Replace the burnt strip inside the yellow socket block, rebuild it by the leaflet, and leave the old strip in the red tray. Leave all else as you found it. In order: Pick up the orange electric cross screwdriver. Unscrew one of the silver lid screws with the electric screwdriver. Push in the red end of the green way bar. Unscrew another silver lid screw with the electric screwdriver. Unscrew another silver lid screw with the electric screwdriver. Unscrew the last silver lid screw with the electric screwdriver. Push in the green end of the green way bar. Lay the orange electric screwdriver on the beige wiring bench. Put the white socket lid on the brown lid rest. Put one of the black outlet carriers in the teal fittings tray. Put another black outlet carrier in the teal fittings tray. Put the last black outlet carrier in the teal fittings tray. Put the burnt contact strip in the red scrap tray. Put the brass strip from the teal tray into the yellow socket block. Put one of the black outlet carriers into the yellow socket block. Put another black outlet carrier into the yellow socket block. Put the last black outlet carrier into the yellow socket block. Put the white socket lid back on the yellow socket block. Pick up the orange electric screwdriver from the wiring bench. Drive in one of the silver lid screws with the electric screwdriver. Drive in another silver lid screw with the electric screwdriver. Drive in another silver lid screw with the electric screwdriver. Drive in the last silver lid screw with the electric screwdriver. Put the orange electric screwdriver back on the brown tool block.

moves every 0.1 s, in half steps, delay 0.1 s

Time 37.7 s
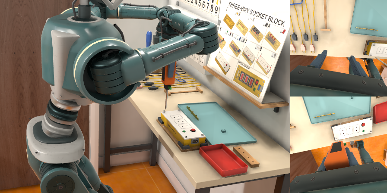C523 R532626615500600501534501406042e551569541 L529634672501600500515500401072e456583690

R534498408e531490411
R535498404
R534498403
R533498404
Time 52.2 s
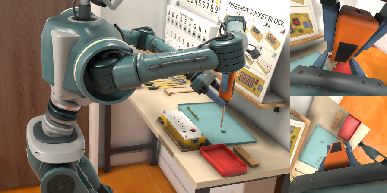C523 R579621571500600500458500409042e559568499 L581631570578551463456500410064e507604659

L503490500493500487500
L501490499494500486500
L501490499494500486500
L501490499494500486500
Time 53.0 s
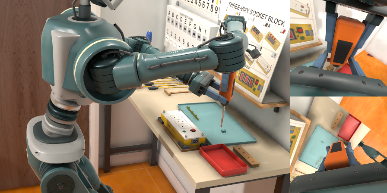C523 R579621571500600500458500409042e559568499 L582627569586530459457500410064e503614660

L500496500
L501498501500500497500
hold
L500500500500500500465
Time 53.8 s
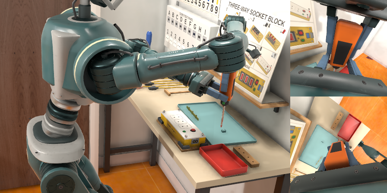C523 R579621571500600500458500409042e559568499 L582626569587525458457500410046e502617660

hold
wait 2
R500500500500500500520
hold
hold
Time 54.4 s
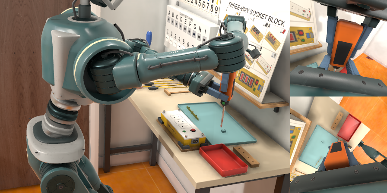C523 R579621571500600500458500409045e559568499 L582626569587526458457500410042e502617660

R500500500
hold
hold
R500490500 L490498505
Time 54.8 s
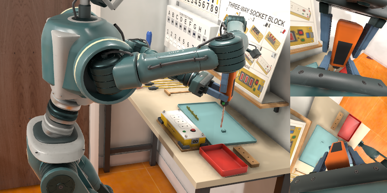C523 R579621571500600500458500409062e559568499 L582626569587526458457500410042e502617660

R500470500 L472498512e485498519
R496452496500498500500 L454500525500500503500e474492533
R494440489500492500500 L440504540505498510500e466482545
R494448475500484500511 L442512550509496520500e467468546
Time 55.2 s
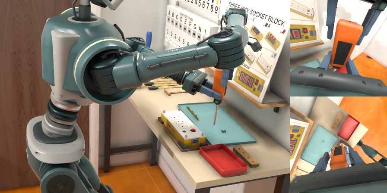C523 R578613570500600500459500409062e559565499 L575627574587528459457500410042e498616664

R490472461500476500500 L452516551511496527500e474454542
R487490449500470500500 L461518553514494529500e480446536
R487496444500466500500 L462520555515494534500
R486498442500464500500 L461520556514494535500
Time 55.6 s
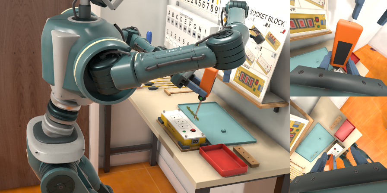C523 R577608563500600500474500403073e557563492 L566630584582544464460500408042e492607673

R484498441499464501500 L461518556514494535500
R484496441499464501500 L459518558514494535500
R484496441499464501500 L459518558514494535500
R486500442500464500500 L458518556512492534500
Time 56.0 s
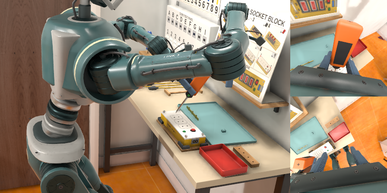C523 R573607549500600500505500400073e554565479 L556635597567570474464500407042e488597678

R484508441500464500500e477512445 L456518558512492536500
R487532449499470501500e480518451 L456516558512494536500e479468513
R492568465499478501500e488532461 L456514558511494535500
R497592480500488500500 L458516556511494535500
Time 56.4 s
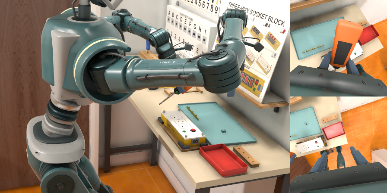C523 R570610538500600500527500404073e550569468 L548638608549585484468500405042e483591682

R498598490 L458516556511494535500
R500580497 L456514558511492535500
R500558500500500500500 L455512556510492537500
R499534501 L455512556508494535500
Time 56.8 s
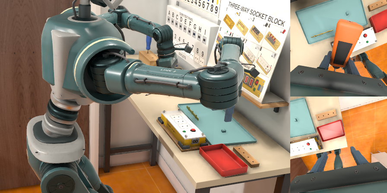C523 R569631535500600500533500405073e549577463 L538642622523597494473500404042e479588684

R500514500 L456512555508494535500
L456512555508494535500
L456512555508494535500
L456526552507494534500e493502504
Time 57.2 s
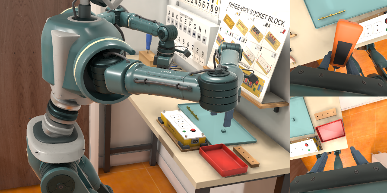C523 R569634535500600500533500406073e549579463 L529645633499600500477500403042e476588685

L460554548507494531500e496510502
L473578535506496522500
L486594517503498511500
L495596506
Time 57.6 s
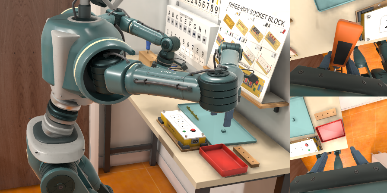C523 R569633535500600500533500405073e549579463 L521659643476597504481500402042e475591685

L499586501
L501566501501500499500
L503544500
L501522499
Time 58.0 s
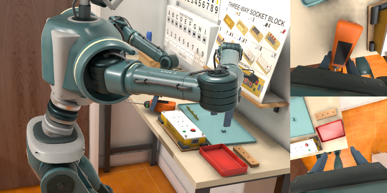C523 R569633535500600500533500405073e549579463 L520676644475597505481500402042e477599684

L500506500
hold
hold
L500502500500500500520
hold
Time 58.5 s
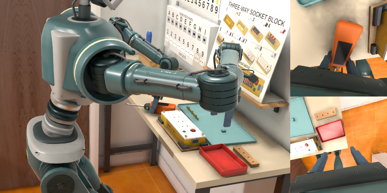C523 R569634535500600500533500405073e549579463 L521678644475597505481500402042e477600683

hold
hold
hold
hold
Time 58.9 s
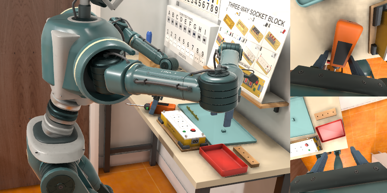C523 R569634535500600500533500405073e549579463 L521678644475597505481500402062e477600683

L500490500
L500470500
L500446497e493472507
L501424496500502500500e497462506
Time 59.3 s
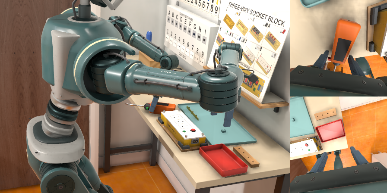C523 R569634535500600500533500405073e549579463 L521675644475597505481500402062e477599684

L508424486499510499538
L518442470498520496500
L527462457498528493500
L531482450498534493500
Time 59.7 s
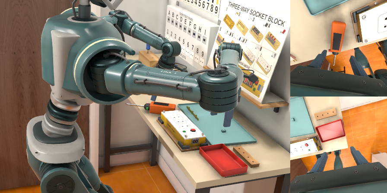C523 R569633535500600500533500405073e549579463 L523659639478597506471500404078e478592684

L534490444497536492500
L534492444496536493500
L534494444496536493500
L534494444494536492500e540496472
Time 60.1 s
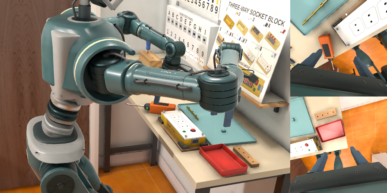C523 R569633535500600500533500405073e549579463 L529657629485598509449500414100e488592679

L532492445494536492500e539492473
Re500500503 L534492444493536493500
L532492442494536495500
L532490442493536493500
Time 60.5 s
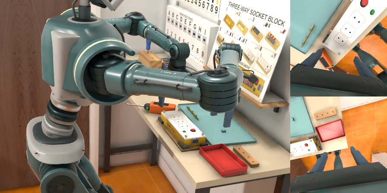C523 R569633535500600500533500405073e549579463 L538655615493600507425500434100e497591672

L531494444491536495500
L531492444491534495500
L530494448493532496500
L526498455494528497500
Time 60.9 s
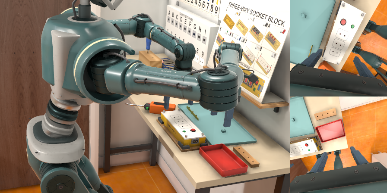C523 R569634535500600500533500405073e549579463 L543654604498600503412500453100e504591665

L516508468496518499500
L508524483497510497500
L503528494
hold
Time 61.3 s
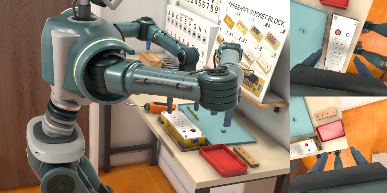C523 R569634535500600500533500405073e549579463 L547657596500600500405500467100e508593660

L500504500500500500500
L500500500
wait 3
L500502500500500500494
L501514501
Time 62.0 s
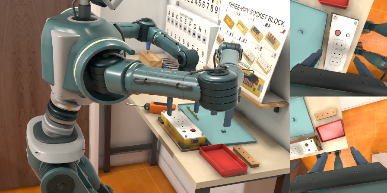C523 R569633535500600500533500405073e549579463 L547658596500600500405500467100e508594660

L501526501
L501538501
L501544501
L501538501
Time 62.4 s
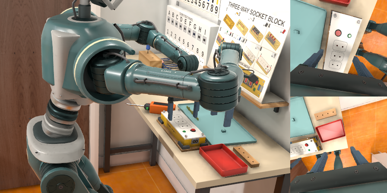C523 R569633535500600500533500405073e549579463 L548664597500600500405500468094e508597660

L500526503
L500514500
hold
hold
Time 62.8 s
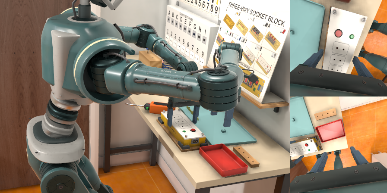C523 R569633535500600500533500405073e549579463 L548669597500600500405500467094e508600659

L500498500500500500477
hold
hold
hold
hold
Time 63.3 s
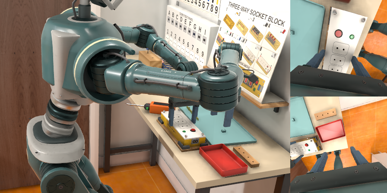C523 R569633535500600500533500405073e549579463 L548669597500600499405500467084e508600659

hold
L500488500
L500476500e500480506
L500468500
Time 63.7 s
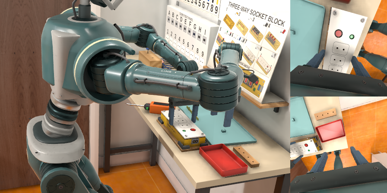C523 R569634535500600500533500405073e549579463 L548667597500600499405500467083e508600659

L500468500
L500478500
hold
hold
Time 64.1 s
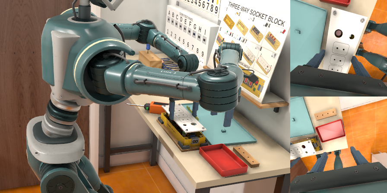C523 R569633535500600500533500405073e549579463 L548662597500600500405500467083e508596660

hold
R506506508500494497500 L499500518500492500500
R513512518501486493500 L497500541500484500500
R521520528505480489500 L496500565497474500500
R525526535508474486500 L497498582500466500500
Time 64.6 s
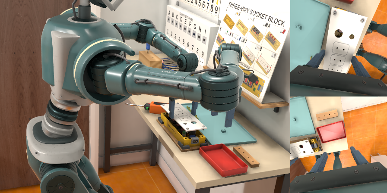C523 R571635537502600500537499407073e550579465 L548662601500600500408500462083e506596663

R527530539508470483500 L496498589500462500500
R530530542509470484500 L496500589500462500500
R528528540511470486500 L494502591500464500500e447494541
R525526537511472486500 L496500589501464501500e453488535
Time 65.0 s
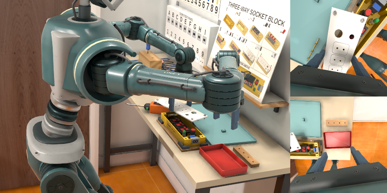C523 R576640544512599507554500416073e552582468 L547662617501600499419500441083e495596674

R519520529508480488500e504508504 L496500589500462500500e454490531
R512514519507486493500e503504506 L497500591500462500500
R506506511 L497498591500462500500
R503502503501498499500 L496500589500464500500
